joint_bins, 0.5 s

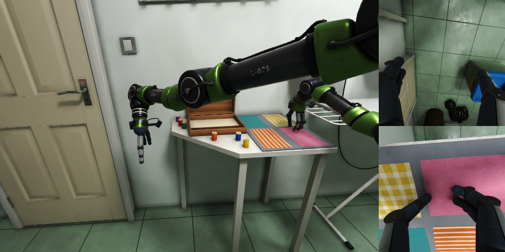R joints -14 32 80 -9 -74 -167, 698 -80 810, 0 0 -100, -100 -1 0, 37, tips 0 -28 146, 12 27 146, -12 27 146. L joints 42 64 21 -28 -115 -47, 529 683 818, 0 0 -100, -100 0 0, 126, tips 0 75 145, 12 -74 147, -12 -74 147. Torso joints 494. Base. Camera -145 524 1200, 92 -5 -39, -7 -100 -4

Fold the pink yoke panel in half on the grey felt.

128 127 125 128 132 128 76 128 128 128 128 128 128 128 128 128 128 128 127 128 128 128 255 128 128 128 128 128 128 128 128 128 128 128 128 128
